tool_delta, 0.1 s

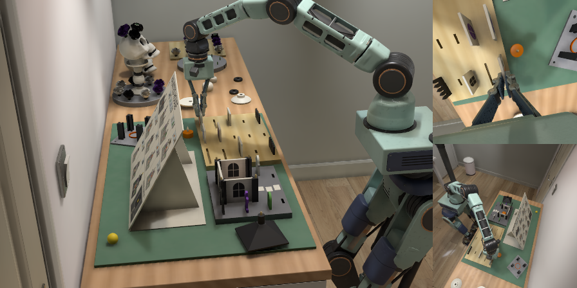R -87 838 2011, -1 100 1, -99 -1 -14, 4. Base. Camera 918, -2 43 90, 100 4 0

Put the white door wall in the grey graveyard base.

R500500494500500500496 B500500500
